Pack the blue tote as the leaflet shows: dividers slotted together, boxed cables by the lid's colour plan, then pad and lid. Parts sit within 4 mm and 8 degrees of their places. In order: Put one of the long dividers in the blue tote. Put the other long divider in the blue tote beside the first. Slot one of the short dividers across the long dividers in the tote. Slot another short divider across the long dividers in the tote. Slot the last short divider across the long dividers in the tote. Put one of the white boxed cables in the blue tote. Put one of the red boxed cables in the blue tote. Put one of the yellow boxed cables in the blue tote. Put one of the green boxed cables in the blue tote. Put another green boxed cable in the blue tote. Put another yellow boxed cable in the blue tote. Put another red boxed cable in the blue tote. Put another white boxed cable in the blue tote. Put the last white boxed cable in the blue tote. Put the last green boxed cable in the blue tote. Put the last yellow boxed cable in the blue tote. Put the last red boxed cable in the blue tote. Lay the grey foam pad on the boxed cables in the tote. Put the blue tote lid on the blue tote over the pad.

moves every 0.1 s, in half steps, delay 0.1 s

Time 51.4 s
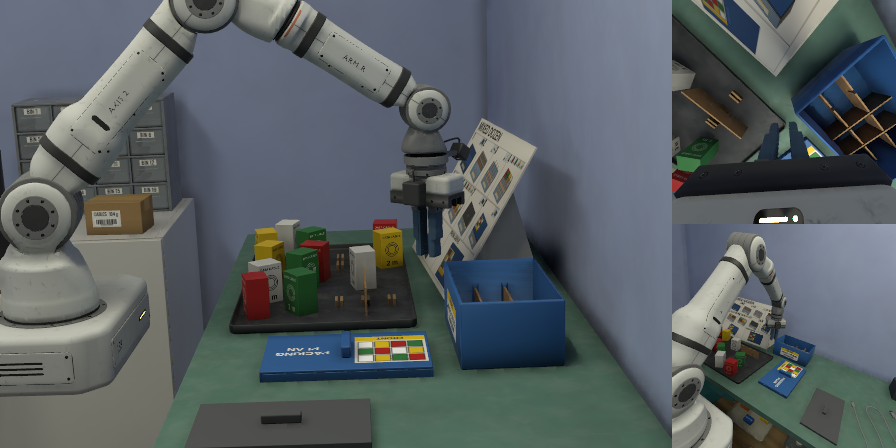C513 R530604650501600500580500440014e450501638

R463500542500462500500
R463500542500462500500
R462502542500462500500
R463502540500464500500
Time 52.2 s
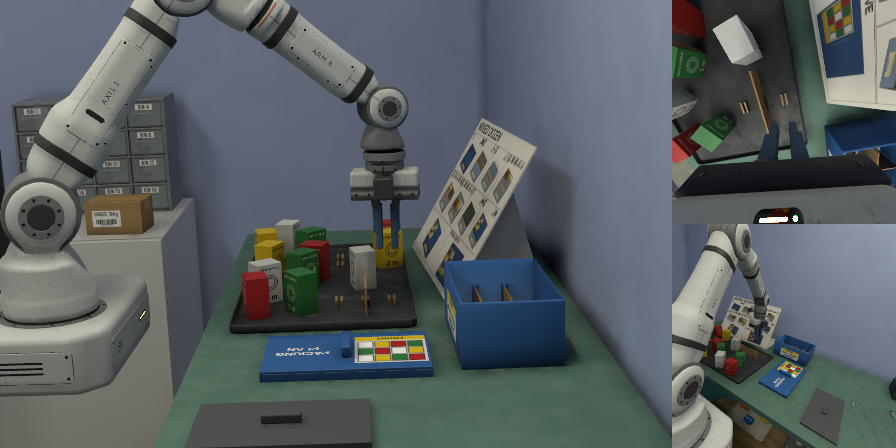C513 R515605668501600500600499490014e441495645

R488500513502488502500
hold
R498500502500498500500
hold
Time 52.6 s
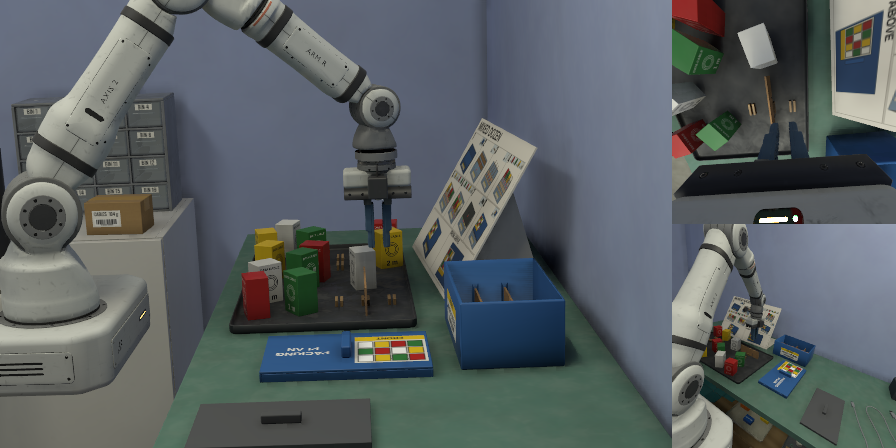C513 R512605671500600501600500500014e439494646

R500500500
hold
hold
hold
R484510503
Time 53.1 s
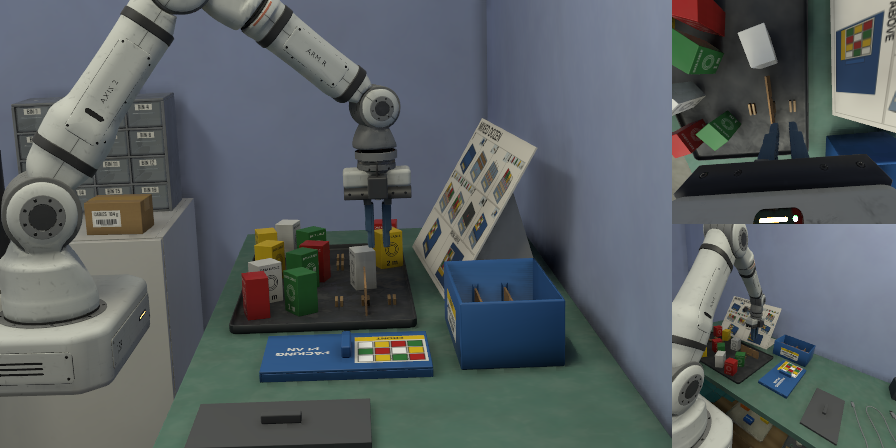C513 R512605671500600501600500500014e439494646

R471522506
R469538506
R474554503
R486562501
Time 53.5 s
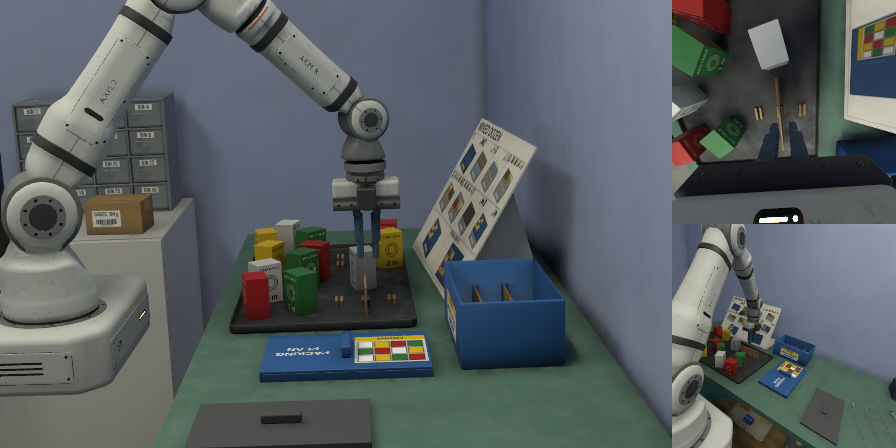C513 R507611672500600500600500500014e438494647

R494558501
R498544500
R500530500500502500486
R500516500
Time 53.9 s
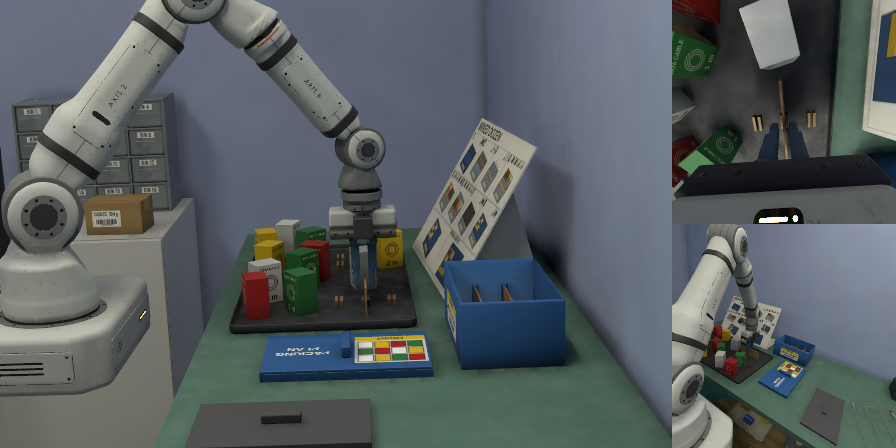C513 R505623672500600500600500500014e444499650

hold
hold
hold
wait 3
R500480500
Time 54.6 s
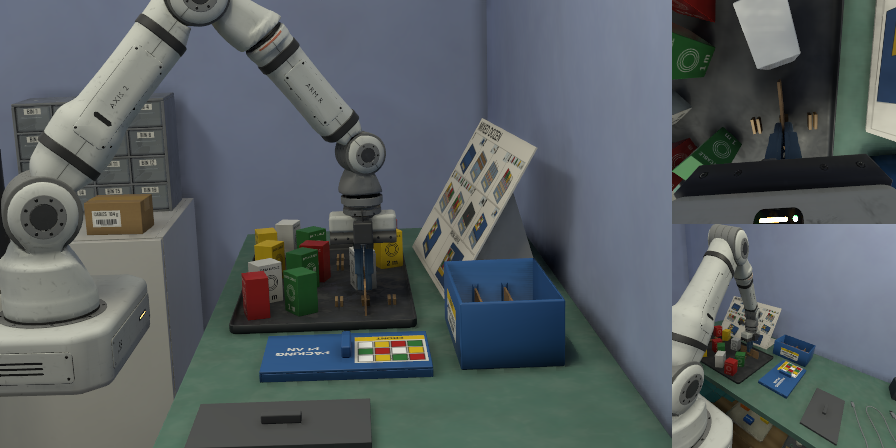C513 R505624672500600500600500499002e445499650

R500456500
R502426498
R505408495500504500500
R519412484500518500500
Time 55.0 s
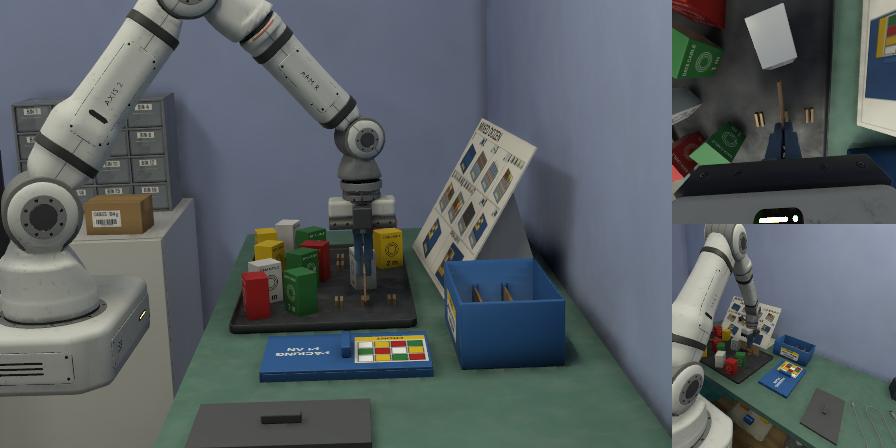C513 R506615672500600500600500499002e440495648

R531430473500530500500
R541454469500536500500
R541470469500538500500
R541480469500538500500
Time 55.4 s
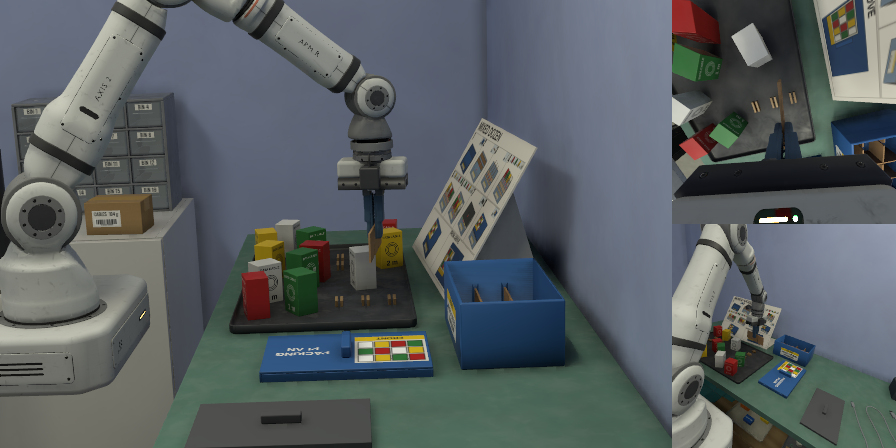C513 R513599666500600501597500477002e437492643

R541486469500538500500
R541492469500538500500
R540494467500538500500
R540496467500538500500
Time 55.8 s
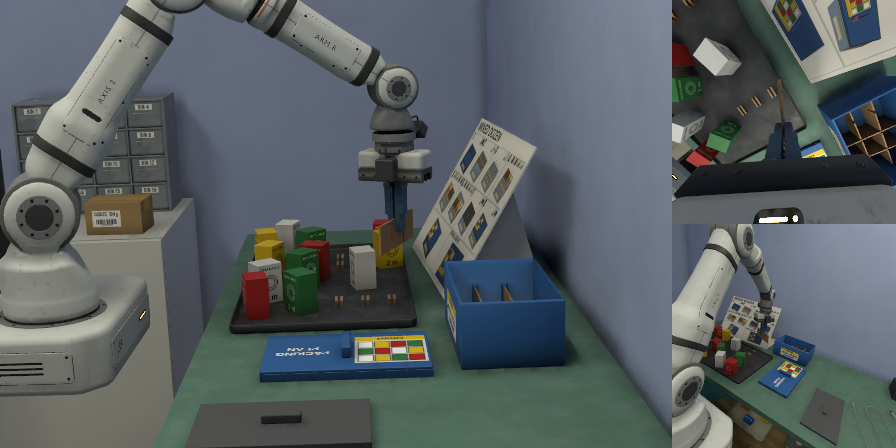C513 R520596661500600501589500454002e440494641

R540496467500538500500
R541498469498538500500
R541498469498538500500
R541500469500538500500
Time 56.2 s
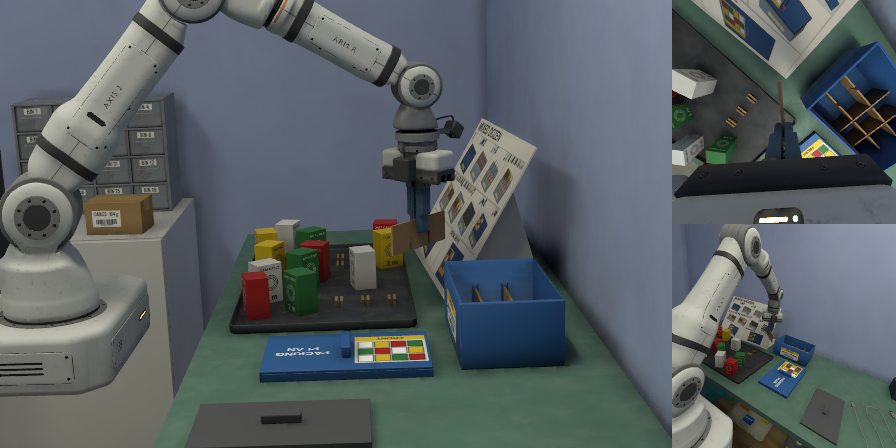C513 R530596653499600500569501428002e448499638

R540500467500538498500
R538500468500538498500
R539498470500536498500
R541500469500538500500
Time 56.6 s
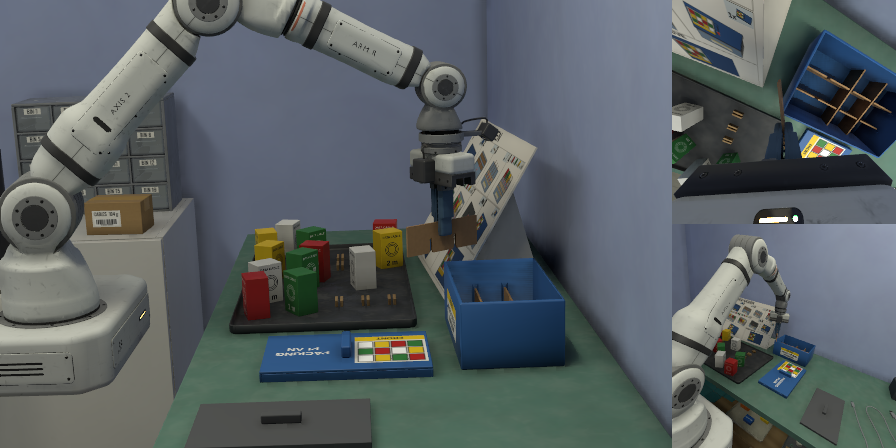C513 R539596646500600501546501411002e454504636

R540500467500538500500
R541500469500538500500
R539498470500536500500
R535500473500532500500
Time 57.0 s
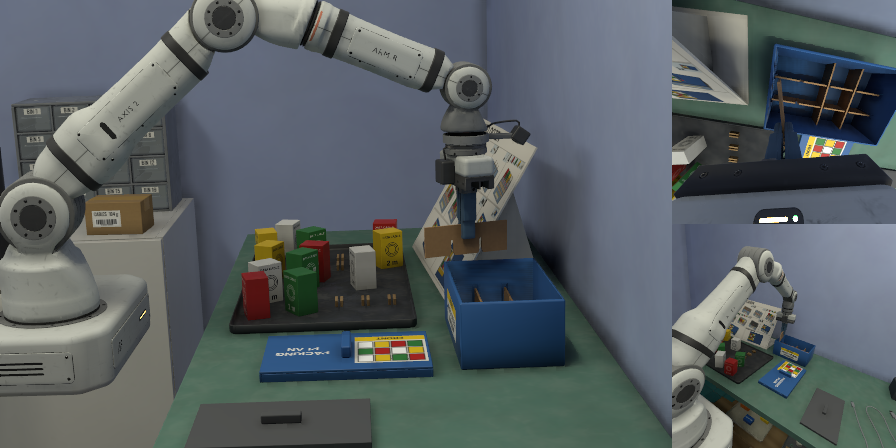C513 R547595640500600501523501403002e458509633

R530500476500528498500
R519500484500520498500
R511498492500512500500
R505498497
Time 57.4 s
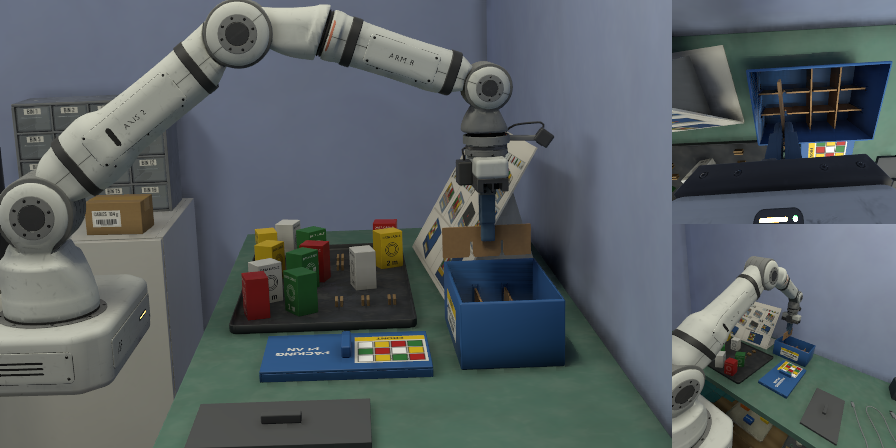C513 R553595635500600501502501400002e463514631

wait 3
R500500500
hold
hold
R504508499501500506500
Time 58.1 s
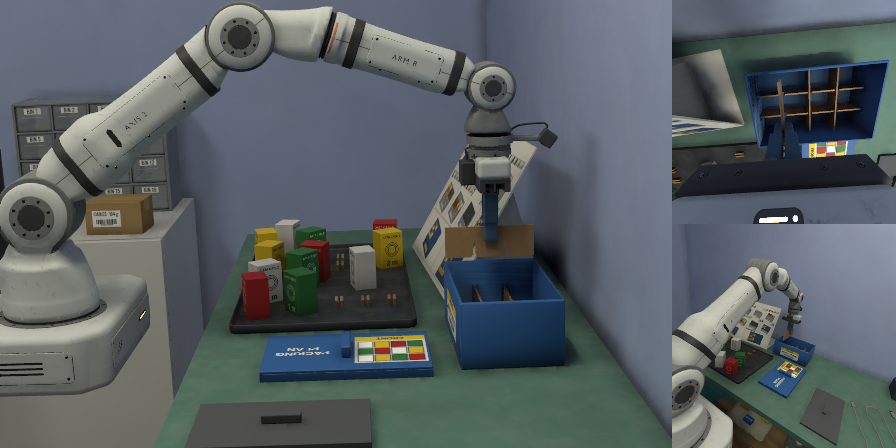C513 R554595635500600501500501400002e464515631

R508516500500500512500
R510522500500500512500
R506518501500500508500
R506512499
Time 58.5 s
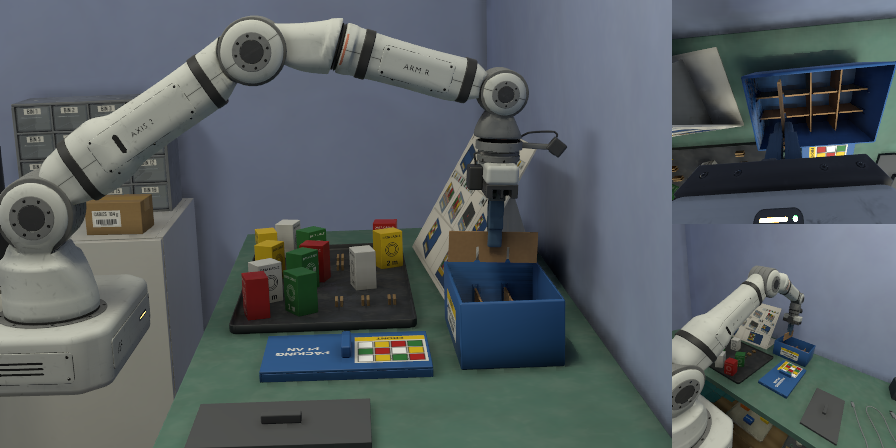C513 R556599635493600501500501400002e469523631

R510510498
R506514499499500496500
R502524500500500492500
R496538501502498487500
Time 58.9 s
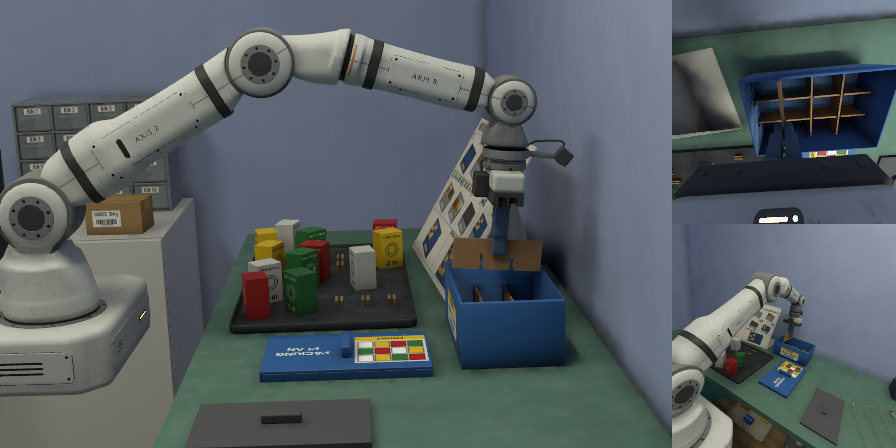C513 R557601635493600501500501400002e470524631

R496550501500498488500
R496534501500500492500
hold
hold
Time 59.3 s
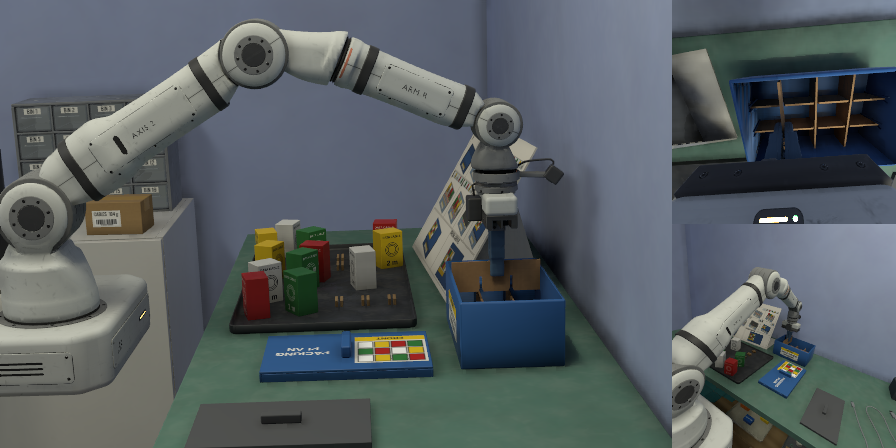C513 R556610635500600501501501400002e468521631

hold
hold
R500506502500502500500
R500512502
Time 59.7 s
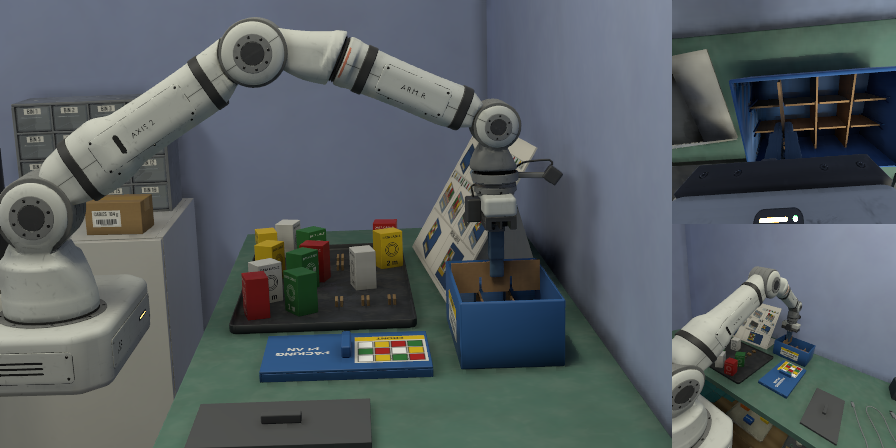C513 R556610635501600501500501400002e468521631

R500522502500502500500
R500530500
R500536500
R500540500
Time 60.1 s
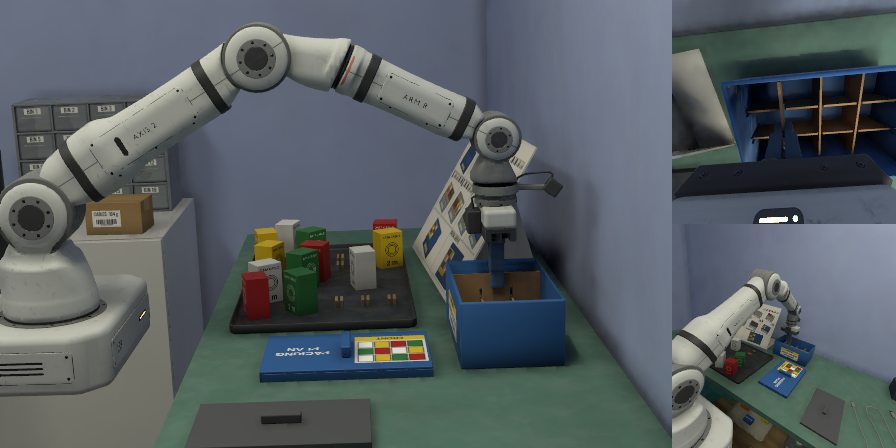C513 R556615635501600501499501400002e469523631

R498540500
R500534500
R500522500
R500514500
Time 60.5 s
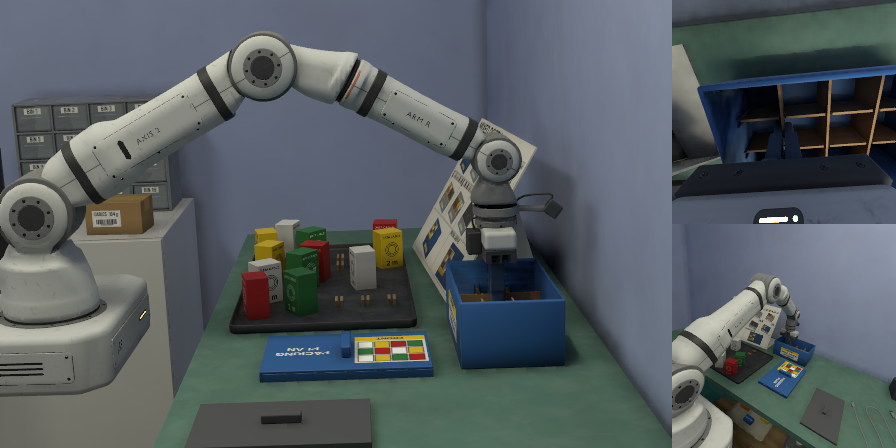C513 R556623635501600501499501400002e471526631

hold
hold
R498502500500500500514
R498502500500500500512
hold
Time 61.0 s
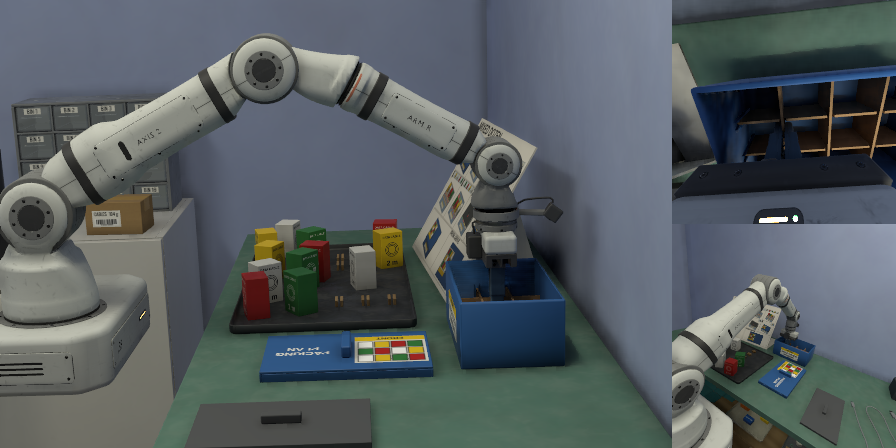C513 R556624635500600501499501400002e472527631

hold
hold
hold
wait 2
R500480500
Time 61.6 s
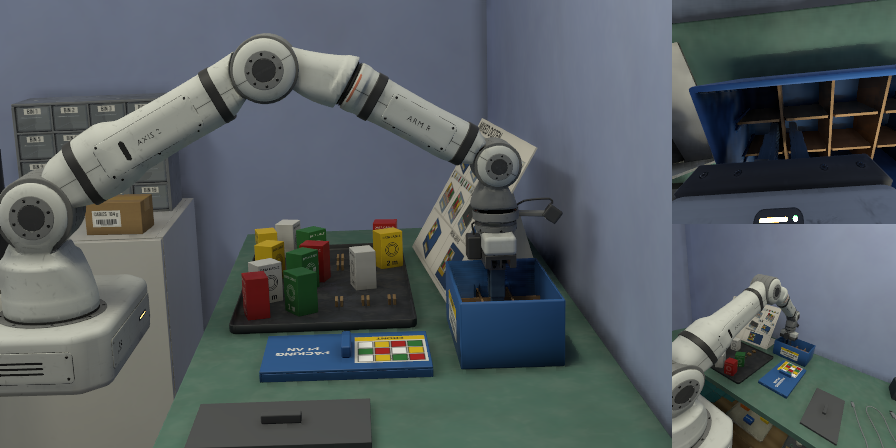C513 R556624635500600501499501400014e472527631

R500456500
R497428505
R489412514500498500540
R469426541500496500540
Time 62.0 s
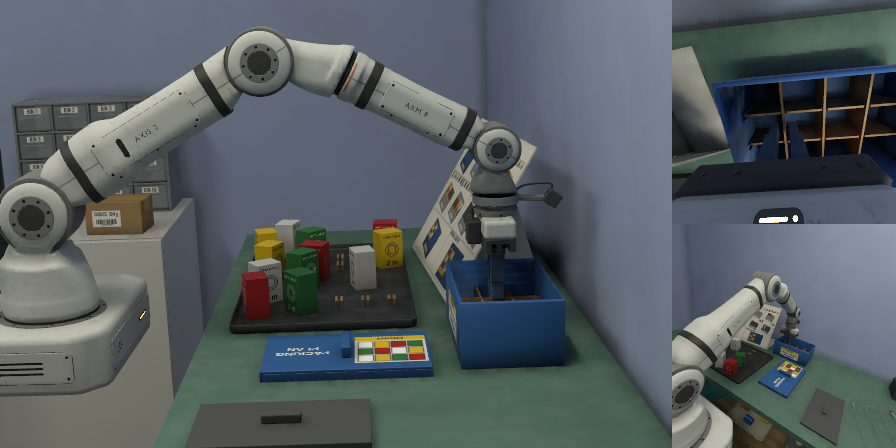C513 R556616636501600501499501400014e469523631

R448454565498494500540
R434478580498492500539
R431490585500492500500
R431500585500492502500
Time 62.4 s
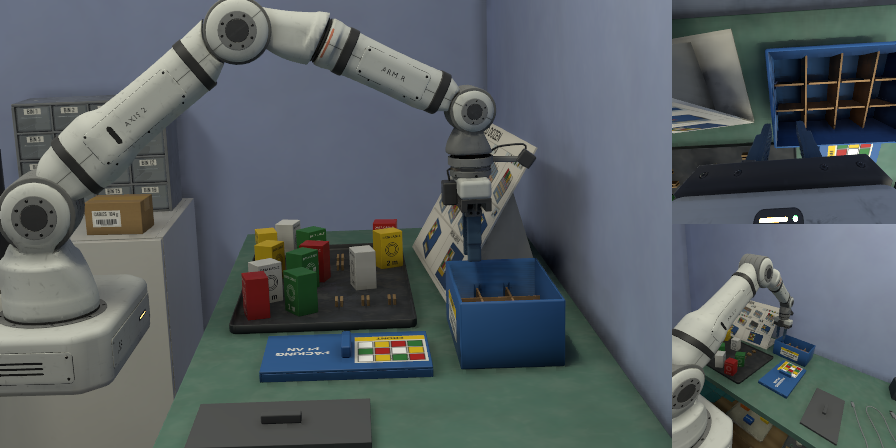C513 R546605648501600501504500400039e460511637

R432504587500492502500
R432506587500492500500
R431504585502492500500
R431504585502492502500
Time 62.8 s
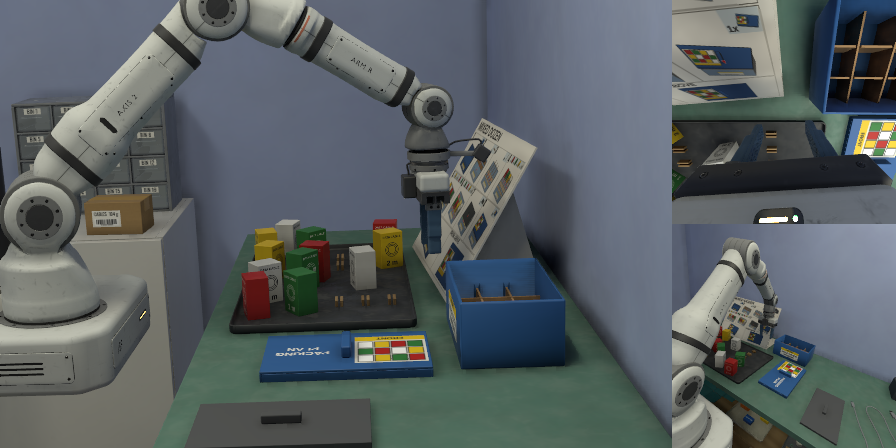C513 R531605666501600500509500400060e451504645

R433506585500492502500
R433506585500492500500
R433504583500492500500
R440504575500492500500
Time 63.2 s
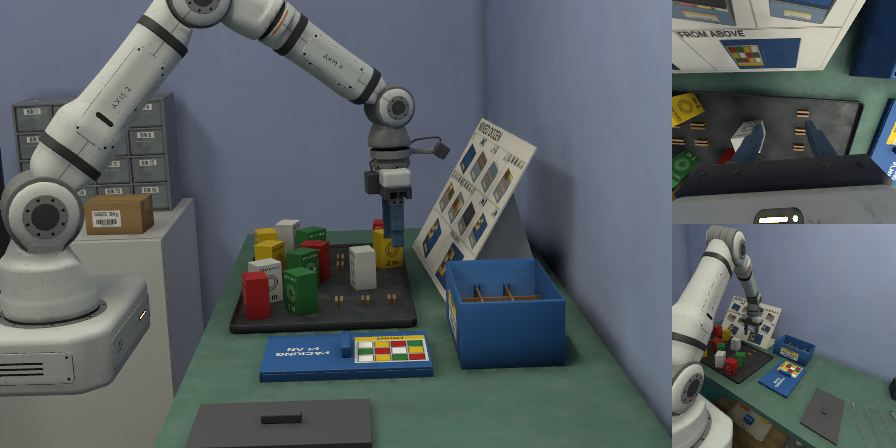C513 R517607685500600501515501401060e444499653

R451504563500494502500
R466504543500496502500
R480502524
R490500512502498500500
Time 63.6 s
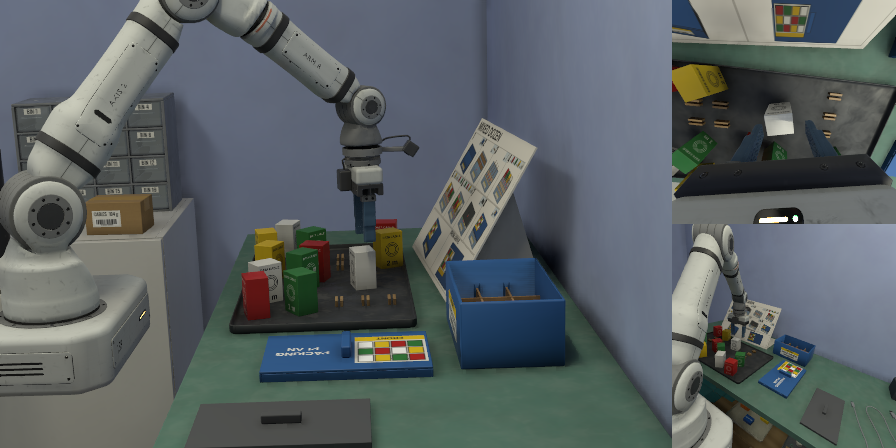C513 R506608698500600500520500402060e439498659

hold
hold
hold
hold
R502516498
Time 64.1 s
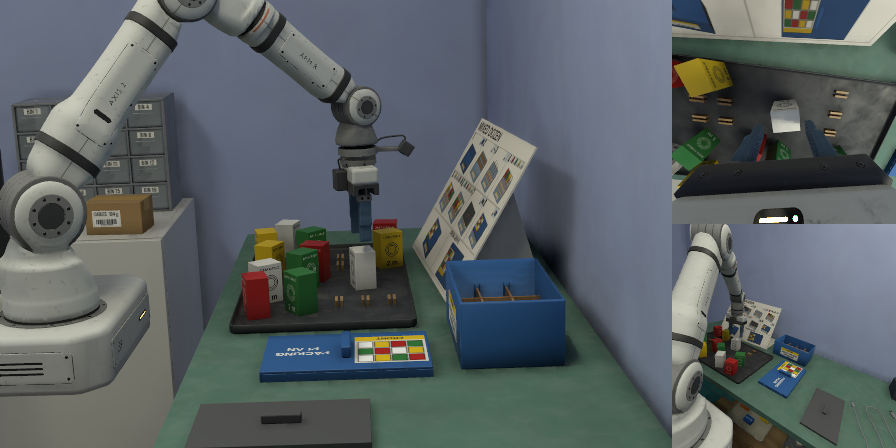C513 R505608699500600501521501402060e438497660

R501532496500498500500
R502534498
R500526498500498500460
R500514498500500500460
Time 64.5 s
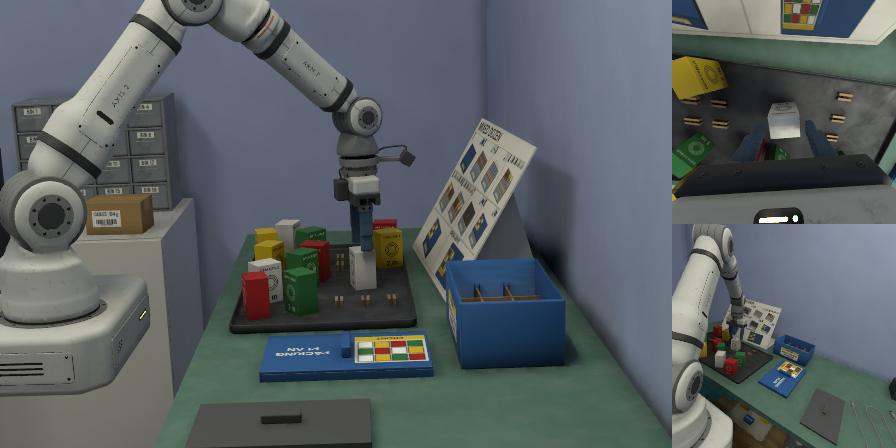C513 R505613699500600501522501402060e440499661

R500506500500500500460
R500500500500500500460
R500500500500500500460
R500500500500500500490
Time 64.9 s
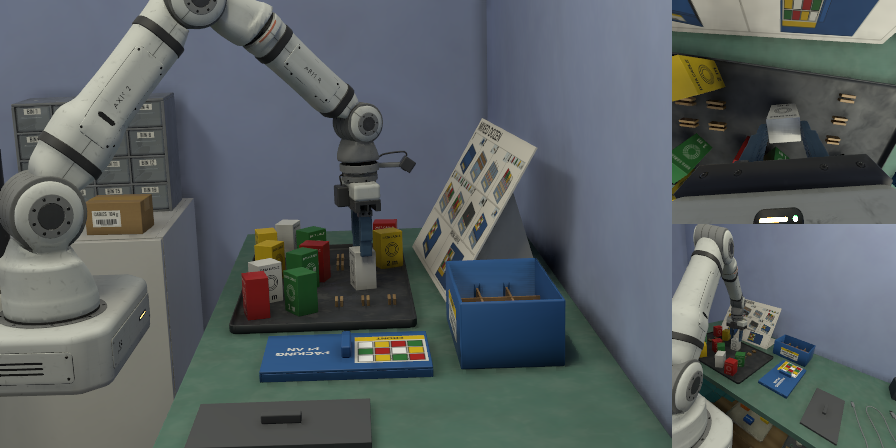C513 R505615699500600501522501402046e441500661

R500500500500500500490
R500500500500500500490
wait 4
R500480500
R500456500
R502426498
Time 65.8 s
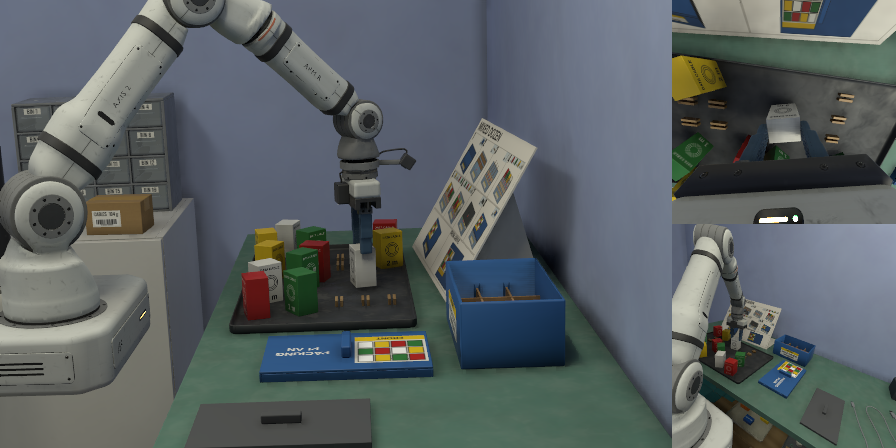C513 R505612699500600501522501402045e440500661

R505406493
R519404472498502500500
R532420447498504500500
R546446426498506500500
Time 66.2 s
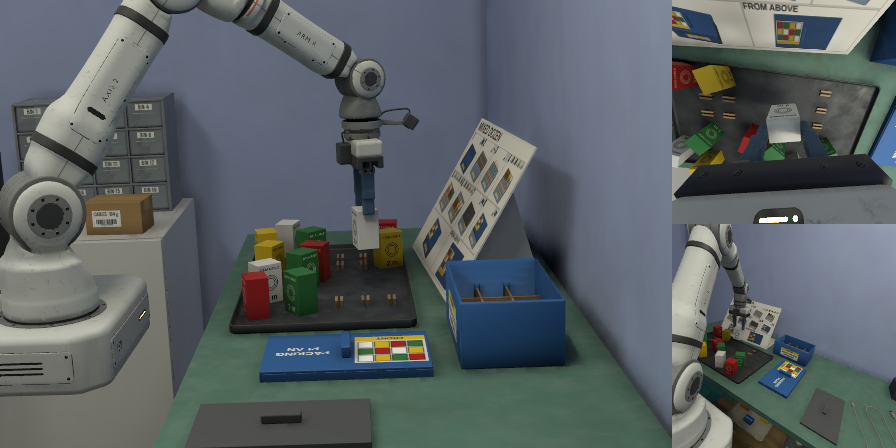C513 R508593695500600500521500402045e435494656

R554466414498506498500
R557482409496506499500
R559492409496506499500
R559498407496506499500
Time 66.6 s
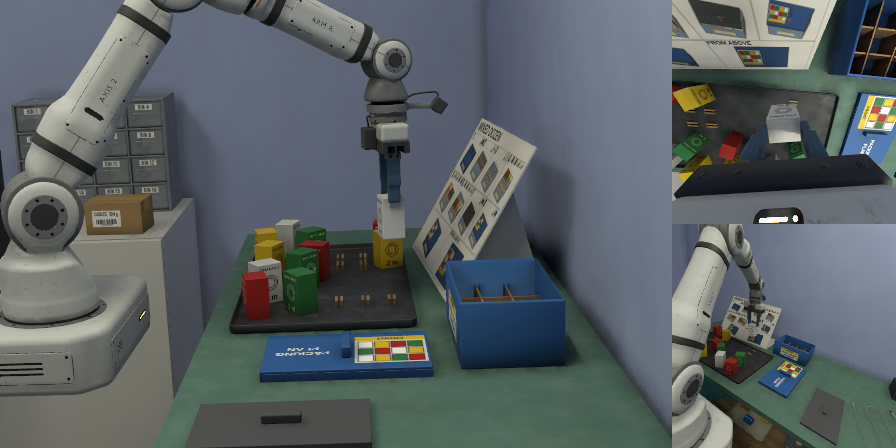C513 R521587674500600498516498401045e439494647

R559500407496506501500
R559500407496506501500
R559502407496506499500
R559502407498506498500
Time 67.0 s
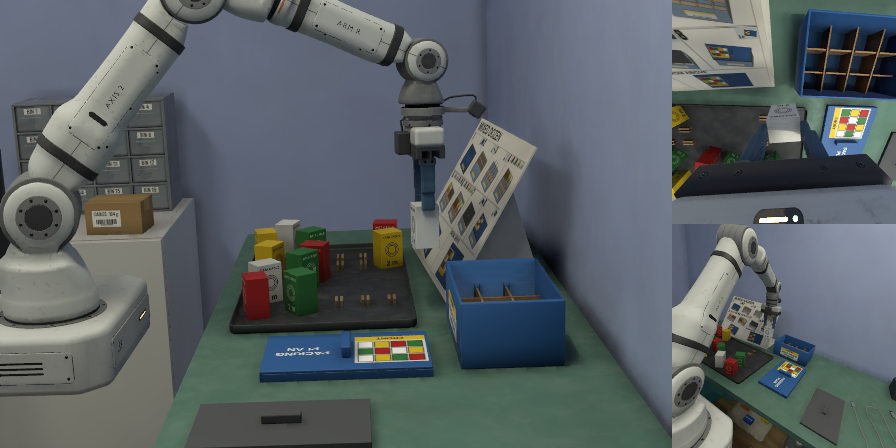C513 R534587654500600496512496401045e447499640

R557500407498508498500
R559500407496508499500
R557500407496506499500
R559500407496506499500
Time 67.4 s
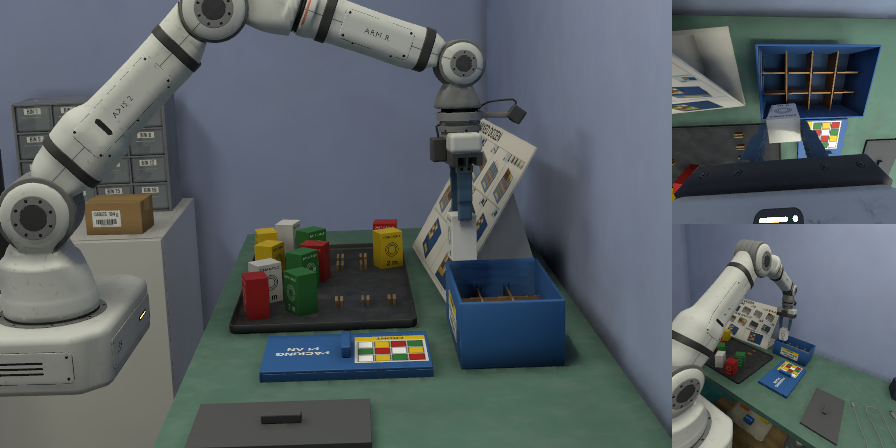C513 R547587634500600494506494400045e457507632

R559500407496506499500
R559502409496506499500
R555502409498506498500
R549500419498506498500
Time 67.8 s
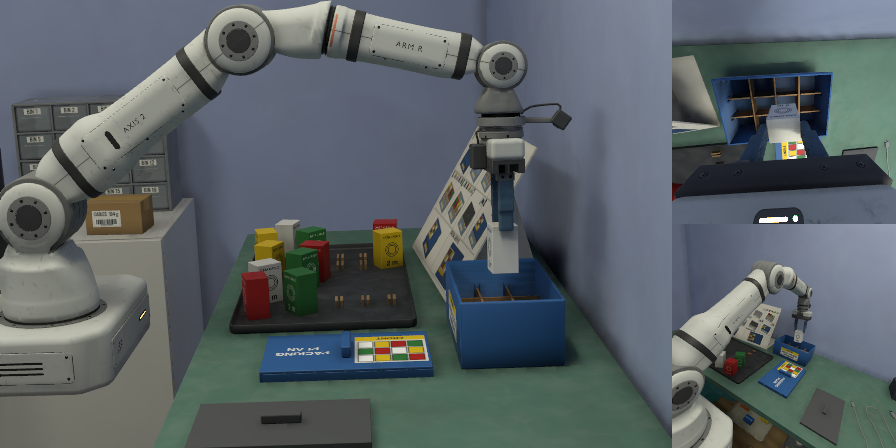C513 R559587614500600492502492400045e467520624

R544500432498504498500
R532500455498504498500
R517500472
R506498487
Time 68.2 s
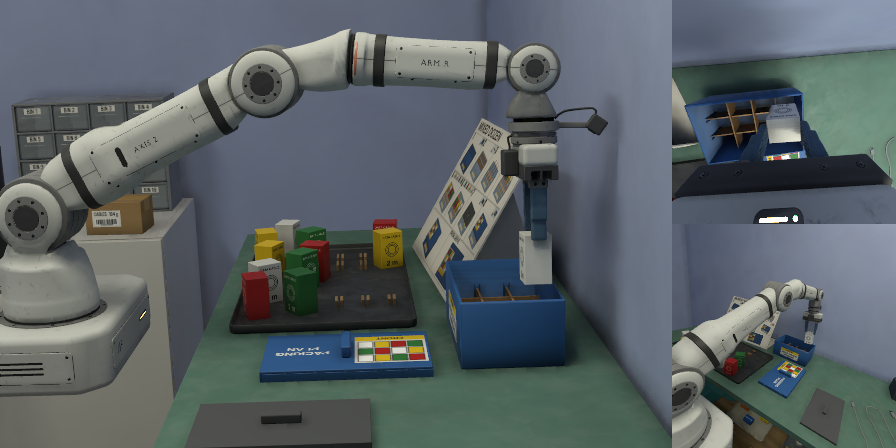C513 R566588603500600491499491400045e474532618

hold
hold
hold
hold
R502518498
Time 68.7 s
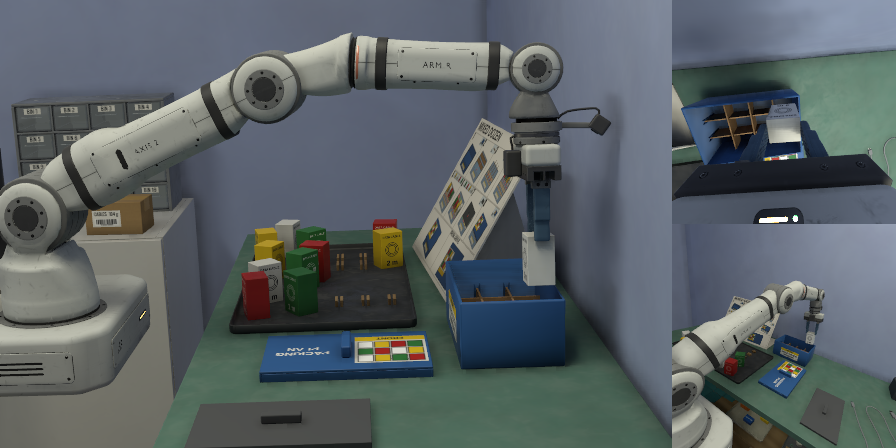C513 R567588603501600491499491400045e474533618

R505540493498500502500
R505556495496500503500
R506560499496500501500
R502554502496500499500
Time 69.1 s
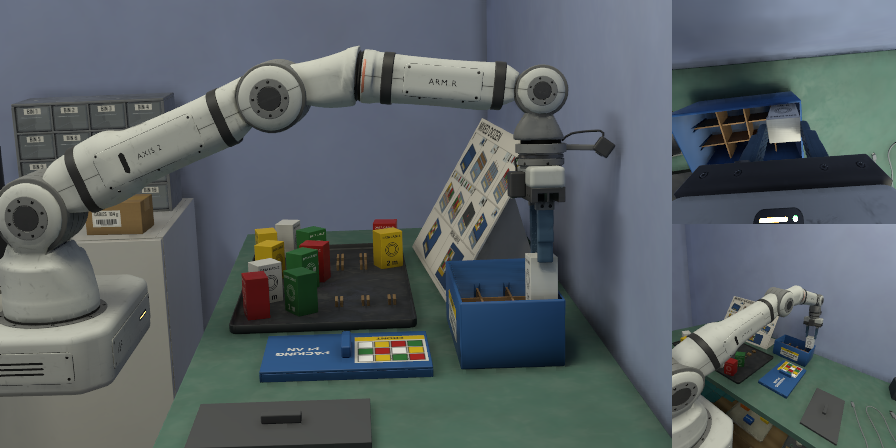C513 R568597602499599489499489401045e475536618

R502548502496500499500
R500542500496500499500
R498540498496500501500
R497534496500500500500
